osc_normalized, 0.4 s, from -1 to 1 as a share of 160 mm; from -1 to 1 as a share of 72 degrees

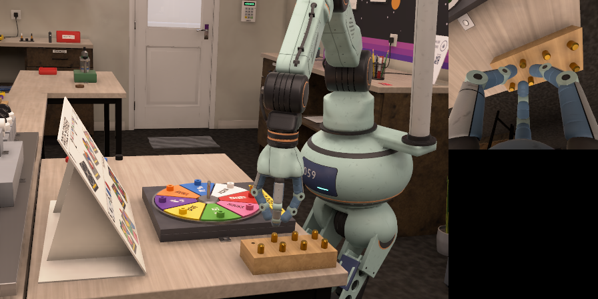R 485 314 91, 0 0 -100, -33 95 0, 21, tips 0 -19 146, 16 9 147, -16 9 146. Base. Camera 1178 1100 500, -56 -79 -26, -82 57 5

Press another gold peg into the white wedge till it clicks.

[0.002, -0.002, -0.178, 0.000, 0.000, 0.000, 0.83, 0.000, 0.027, -0.001, -0.032, -0.015, 0.004, 0.023, -0.010, 0.000, 0.000, 0.000, 0.000]
